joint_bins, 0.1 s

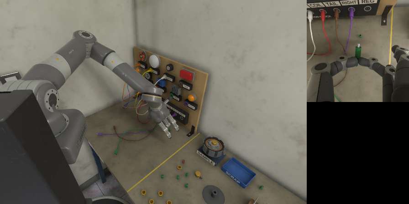R joints 4 80 -65 124 -36 -80 -150, 356 -430 144, 34 -22 -91, -79 -59 -15, 0, tips 0 -13 158, 30 95 176, 0 10 161, -30 95 176. Torso joints 934. Base. Camera -367 -329 798, 82 -6 -58, -7 -100 0

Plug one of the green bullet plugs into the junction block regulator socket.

133 136 131 116 131 134 128 0 128 128 128 128 128 128 128 128 128 128 128 128 128 128 128 128
